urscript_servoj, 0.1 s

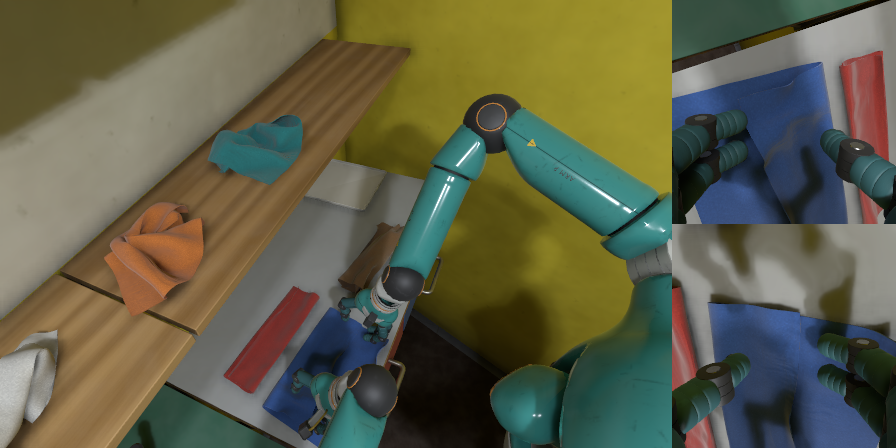R joints 113 44 -123 113 61 -44 -75, 478 -116 866, 40 2 -92, -92 -3 -40, 45, tips 0 -31 145, 12 30 147, -12 31 147. L joints 67 41 -67 117 -146 94 69, 478 87 885, 57 5 -82, 80 -29 53, 48, tips 0 33 145, 12 -32 146, -12 -32 146. Torso joints 482. Base. Camera 236 279 1659, 40 -58 -71, -86 -50 -7
servoj([1.9676, 0.7729, -2.1515, 1.9732, 1.0648, -0.7752, -1.3083]) # right
rq_move(165) # right
set_thumb([0.000, -0.031, 0.145]) # right
set_index([0.012, 0.030, 0.147]) # right
set_middle([-0.012, 0.031, 0.147]) # right
servoj([1.1721, 0.7079, -1.1735, 2.0398, -2.5420, 1.6334, 1.2001]) # left
rq_move(157) # left
set_thumb([0.000, 0.033, 0.145]) # left
set_index([0.012, -0.032, 0.146]) # left
set_middle([-0.012, -0.032, 0.146]) # left
set_torso([0.482])
set_base([0.000, 0.000, 0.0000])

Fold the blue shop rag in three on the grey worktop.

servoj([1.9780, 0.7561, -2.1564, 1.9190, 1.2024, -0.7404, -1.4139]) # right
rq_move(163) # right
set_thumb([0.000, -0.032, 0.145]) # right
servoj([1.1542, 0.6854, -1.1191, 1.9891, -2.4836, 1.6410, 1.2614]) # left
rq_move(158) # left
